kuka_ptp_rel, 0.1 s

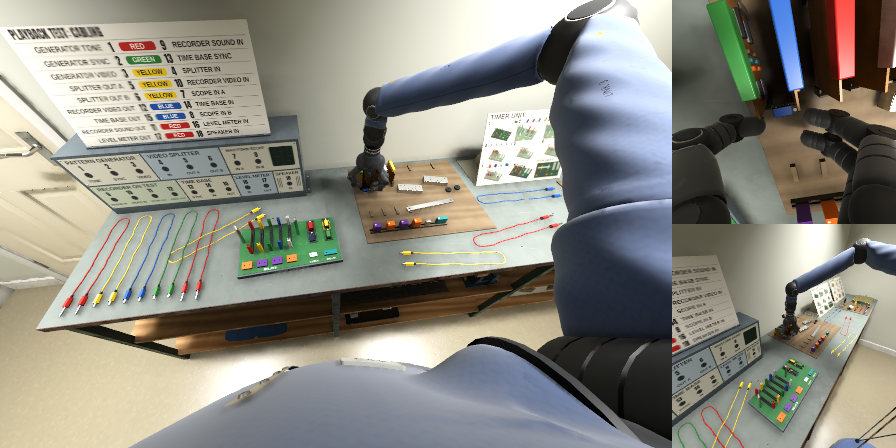R joints 103 31 -126 91 -61 10 -106, 836 -234 40, 0 0 -100, -27 -96 0, 43, tips 0 -33 159, 15 32 160, -15 32 160. Torso joints 703. Base. Head -7 52. Camera 132 -15 712, 61 -7 -79, -12 -99 0

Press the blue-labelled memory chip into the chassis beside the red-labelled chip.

PTP_REL {A1 -0.46, A2 -0.06, A3 -0.09, A4 -0.33, A5 0.29, A6 -0.22, A7 -0.19}
